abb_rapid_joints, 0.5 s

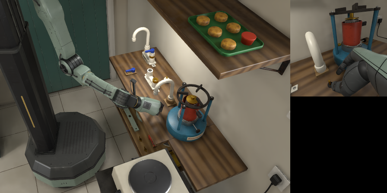R joints 42 10 84 46 -65 -10, 598 -213 823, 30 57 -76, 89 -46 1, 12, tips 19 34 149, 21 78 150, 8 53 90, -13 49 79. Torso joints 683. Base. Camera 396 -1163 1899, 10 68 -72, 99 -9 5
MoveAbsJ [42.1,9.8,83.6,46.0,-65.4,-10.3], vmax, fine, tool0;
g_MoveTo 11.9;
Set_thumb [19.4,34.2,148.6];
Set_index [20.8,77.7,149.8];
Set_middle [8.0,52.6,89.8];
Set_ring [-13.2,48.8,79.4];
Set_torso [682.7];
Set_base [0.0,0.0,0.0];

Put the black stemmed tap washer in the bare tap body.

MoveAbsJ [39.7,9.2,81.7,45.6,-61.8,-10.3], vmax, fine, tool0;
Set_thumb [19.3,34.0,148.6];
Set_index [20.6,78.1,149.8];
Set_middle [8.1,52.5,89.1];
Set_ring [-13.2,48.8,79.3];
Set_base [0.1,0.0,0.0];
